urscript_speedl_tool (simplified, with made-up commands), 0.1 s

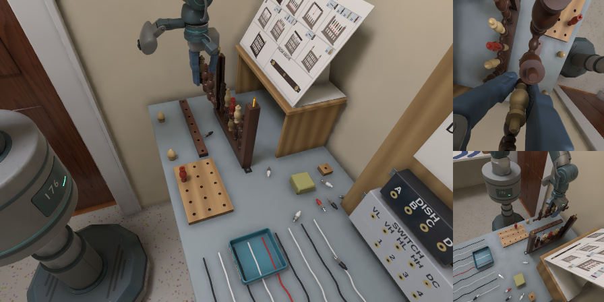R -70 449 701, -1 100 -1, -95 -1 -32, 23. Camera 690, 3 74 67, 100 -4 0

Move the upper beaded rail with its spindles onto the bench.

speedl(in_tool([-0.045, 0.087, 0.151, 0.00, 0.00, 0.00]), a=5)
rq_move(254)
